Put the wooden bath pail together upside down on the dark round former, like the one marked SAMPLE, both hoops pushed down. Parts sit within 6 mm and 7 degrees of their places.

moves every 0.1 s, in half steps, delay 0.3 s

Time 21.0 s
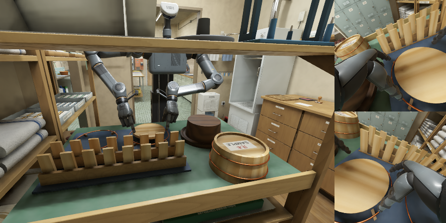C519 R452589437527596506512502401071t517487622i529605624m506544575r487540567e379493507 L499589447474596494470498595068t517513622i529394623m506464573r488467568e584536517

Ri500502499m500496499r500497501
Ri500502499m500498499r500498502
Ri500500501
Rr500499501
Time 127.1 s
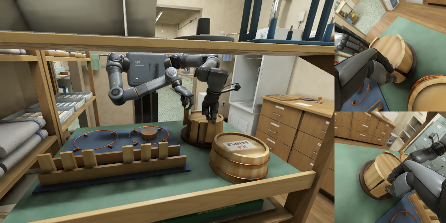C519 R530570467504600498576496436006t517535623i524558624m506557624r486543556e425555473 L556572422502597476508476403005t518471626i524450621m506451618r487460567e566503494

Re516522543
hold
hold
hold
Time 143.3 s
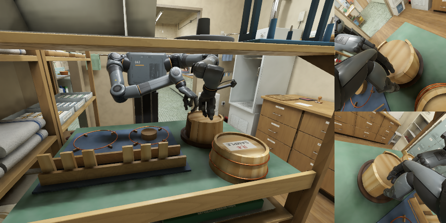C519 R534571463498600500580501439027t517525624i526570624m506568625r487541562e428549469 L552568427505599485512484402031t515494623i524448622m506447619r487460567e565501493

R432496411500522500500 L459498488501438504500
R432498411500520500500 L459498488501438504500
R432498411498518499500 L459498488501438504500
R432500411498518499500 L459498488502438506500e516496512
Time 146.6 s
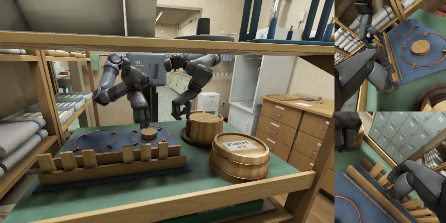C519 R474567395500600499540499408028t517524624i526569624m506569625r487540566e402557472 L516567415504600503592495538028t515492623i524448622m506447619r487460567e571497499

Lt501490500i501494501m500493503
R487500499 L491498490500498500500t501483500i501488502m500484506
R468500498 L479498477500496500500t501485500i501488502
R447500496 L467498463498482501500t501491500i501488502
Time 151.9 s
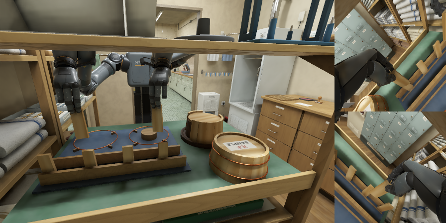C519 R426541370501600497544497410005t517536624i525559624m506557625r487540559e384539464 L493540384500600496510504599006t516466623i524445625m506443624r487460558e547479485

R598506591502478499500 L600502591502528501500e576500602
R598512591502478499500 L602502590502528499500e564504603
R599516589502478499500 L602502590502528499500e552506604
R597520587502478499500 L601502588504528499500
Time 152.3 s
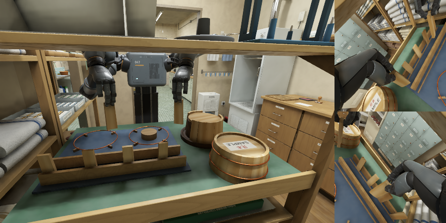C519 R447541389501600497558497419005t517536624i525559624m506557625r487541558e387546467 L514540404499600496529504596006t516466623i524445625m506443624r487459557e570477505

R595524588502476499500 L601504588504528499500
R594528586502478499500 L599504589504528499500
R594532584501478498500 L602502590504528501500
R592534587501478498500 L602502590502528501500
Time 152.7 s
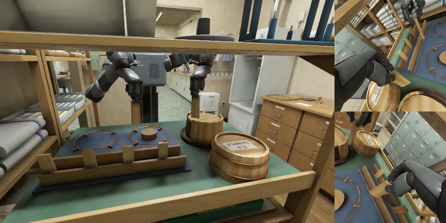C519 R468544408501600497570497429005t517536624i525559624m506557625r487542557e393551469 L536540423499600496548504587006t516466623i524445625m506443624r487458557e581478528

R592534587500478500500 L602502590502526499500
R592534585500478500500 L601506588504526499500
R592534585501478498500 L598518583504528499500
R592534585502478499500 L576556566504528501500
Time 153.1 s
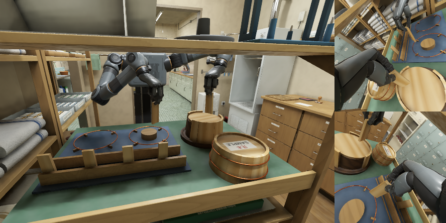C519 R488551427502600498581497442005t517536624i525559624m506557625r487542557e401556472 L557541442498600497566504575006t516466623i524445625m506443624r487458557e585480547

R591536583500478500500 L550594544502528501500
R584540570499480498500e537494498 L525610522502526499500
R573544555501482498500e524486489 L508606506502522499500
R547546528502488499500e515492494 L498582499502514499500t503483495r500499500
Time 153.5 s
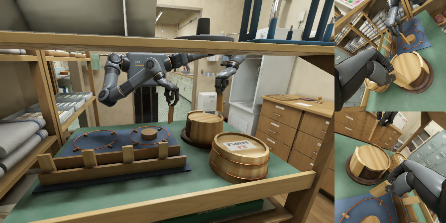C519 R508558446502600498590498456005t517536624i525559624m506557625r487542557e411558473 L576546459498600497579503561006t516466623i524445625m506443624r487458557e584482557

R525542508499492498500 L498556499501508498500e504506468
R510524499499496498500 L498526501
hold
L499500502500500500500
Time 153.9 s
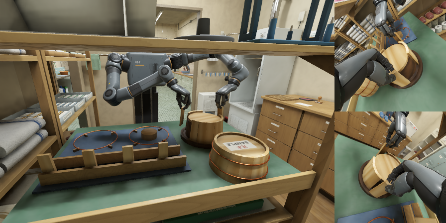C519 R523566457502600498594498467005t517536624i525559624m506556625r487542557e418556472 L579565462497600499588504548006t516466623i524445625m506443624r487458557e586485549

hold
R499502498
R505506496499492502500e498486486 L491506498503494497500
R511512493497486505500 L482512497505490496500
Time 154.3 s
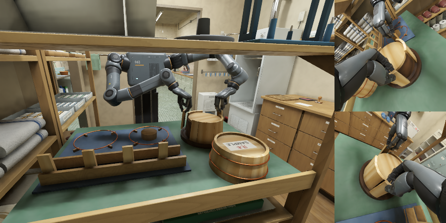C519 R525570457502600498595497470005t517536624i525559624m506556625r487542557e418557473 L579571462498600499589503546005t517466624i524445625m506443624r486457557e586485547

R512514492497484505500e504476478 L479514493503492497500
R513514494499486502500e505478480 L481514493503494497500
R513512494e506488490 L488512493502498499500
R512512499500500500500 L492510494500502500500
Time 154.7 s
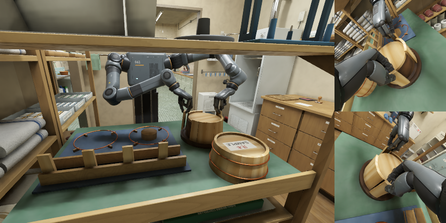C519 R526572456500600497597499474005t517536624i525559624m506556625r487542557e418554471 L577572462499600501587500549005t517466624i524445625m506443624r486457557e586485547

R509510502 L495508495
R504506501500502500500 L495506497
hold
R500502500
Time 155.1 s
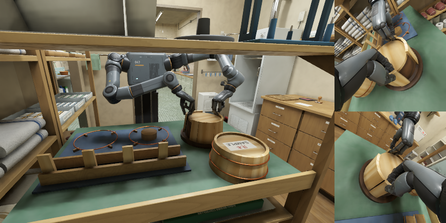C519 R529575455499600497598500480005t517536624i525559624m506556625r487542557e419552468 L574575460500600503586499551005t517466624i524445625m506443624r486457557e586485545

hold
hold
Rt500513496i500494498m500493497r500501499 L500502500t502487496i499507498m500504498
R500504500t500504499i500498499m500498499r500501500 Lt501496499i500502499m500501499
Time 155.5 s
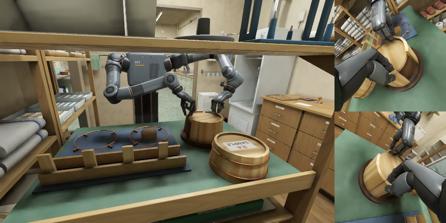C519 R530575456499600496598500479005t517536624i525558624m506556625r487542557e420552469 L574575460500600502586499550005t517466624i524445625m506443624r486457557e586486544

Rt500499500i500501500m500501500r500499500 Lt500501500i500499500m500499500
Rt500499500i500502500r500499501 Lt500501500m500499500
R500502500t500499499i500503500m500503500 Lt500501500i500498500m500498500
R500496500t500499499i500504500m500503500 L499498498t500502500i500497500m500497500
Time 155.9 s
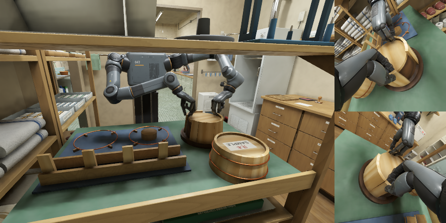C519 R530575456499600496598500479007t517534624i525558624m506557625r486543557e420552469 L574575460500600502586499550007t517467624i524445625m506443624r486457557e586486544

R499478498500502500500t500495499i501507500m500509500r500500501 L499482498t500505499i501491500m500494500r500501501
R493460491500506500500t500491500i501511501m500512500r500499505 L495464497t501509499i501485500m500490500r500501505
R470458467500516500500i501507501m500509500r500498506 L476458482500498500500t500506500i501489500r500501505
R444468439500528500500t500496500r500499506 L455464465500494500500t500503500r500501505
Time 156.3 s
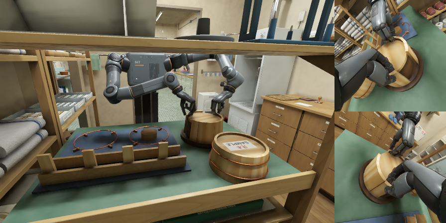C519 R530575456499600497598500479011t517532624i525561624m506559625r487542558e420552469 L574575460500600503586499550012t516470624i524443625m506440624r486457557e586486544

R425484415499536498500r500500504 L431478444500490500500i500499500r500501505
R415494401499538498500r500500503 L416490430500488500500t500499500r500501505e494492448
R412498398502538499500 L409498426500486500500
R414498399502536499500 L411498427498484501500
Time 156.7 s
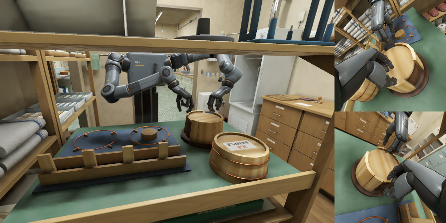C519 R522567447499600497593500464028t517525624i526570625m506569625r487540564e417550467 L568567455500600502585499553029t517476624i526430625m506431624r487459562e586484545

R413498402500534500500 L410500429498482501500
R411498404498534501500 L410498429496480501500e479490431
R407498405498532501500 L409498427496480501500e469482426
R404498408499530498500 L409498427498478501500e460478422
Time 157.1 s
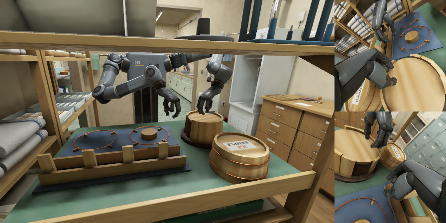C519 R503567425500600498580499440028t517525623i526569625m506569625r487540566e404551467 L548567439499600503579499562028t517476624i526431625m506431624r487460567e584483532

R401500411499528498500 L409500427498476501500e451476420
R400500416500528500500 L409500427496474501500e438468418
R397500420500526500500 L409500427496472501500
R392500424498524501500 L412500429498470501500e419474423
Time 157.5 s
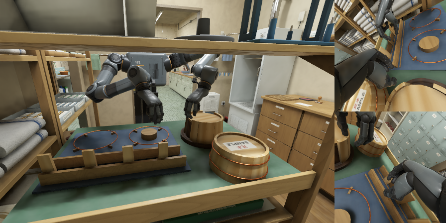C519 R485566407500600498566498425028t517525623i526569625m506569625r487540566e395550468 L531566425499600502570499572028t517476624i526431625m506431624r487460567e578480515

R389500427498524501500 L411500427498468499500e429502430
R388500431498522501500 L411500425496466499500e435520437
R387500436500520500500 L413502424496464501500e431528438
R384500439500518500500 L413502426496462501500e426534442
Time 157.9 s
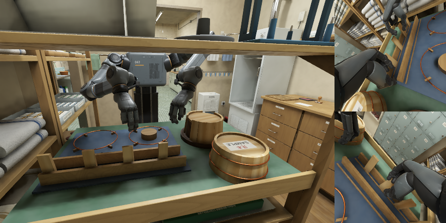C519 R460566387500600498548498412028t517525623i526569625m506569625r487540566e386548469 L510566408499600501551500586028t517476624i526431625m506431624r487460567e562474498

R380500442498516501500 L411500425496460499500e414538445
R379502444498516501500 L411502425496460499500e401542449
R379500444498516499500 L411502425496458499500e388548454
R383502445499514498500 L413504426496456499500e374556464
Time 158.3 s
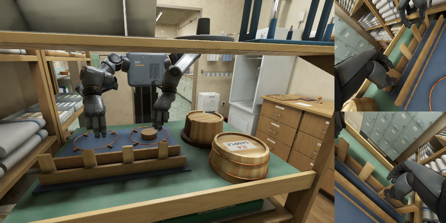C519 R435567373500600498535498406028t517525623i526569625m506569625r487540566e379544470 L491567392499600499527501596028t517476624i526431625m506431624r487460567e547479485

R393508451500510500500 L424512436498460499500e369568476
R407516455498508501500 L438520447497466497500
R435528468499506502500 L457526464498474499500
R466532480 L476528480498482499500
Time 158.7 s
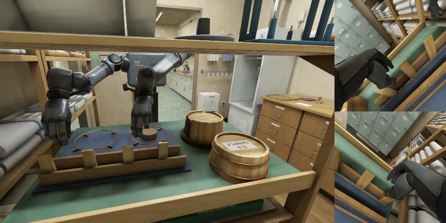C519 R409567361501600498524498403028t517525623i526569625m506569625r487540566e374540470 L471567376500600498496502600028t517476624i526431625m506431624r487460567e523489475

R488522493498502501500 L493520491498490499500
hold
hold
hold
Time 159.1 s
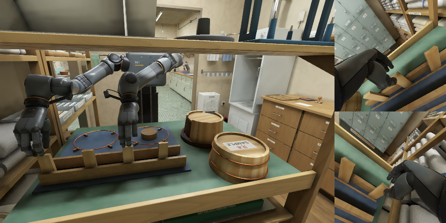C519 R396573355500600498521498402028t517525623i526569625m506569625r487540566e375537468 L463573370501600497480503598028t517476624i526431625m506431624r487460567e500506475

R502510501t500502500i500497500m500496500 L500510500498500501500t500497500i500503500m500502500
R502520501t500505500i499495500m500494500 L500520500t500495500i500505500m500504500e507516502
R502524501i499494500 L501524502t500495500e503522503
R501520502t500504500i499494500m500494500 L501520502t500496500i500505500m500504500e497522503
